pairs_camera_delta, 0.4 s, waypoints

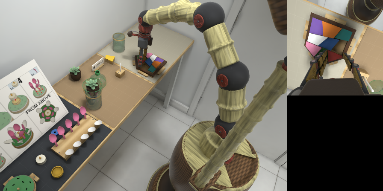R -14 -212 1373, -10 64 76, -18 74 -65, 60. Camera 950, 10 -65 -76

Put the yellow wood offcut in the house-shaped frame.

position x=-53 y=-36 z=-30 rotation rx=+6.4 ry=-3.8 rz=+3.1
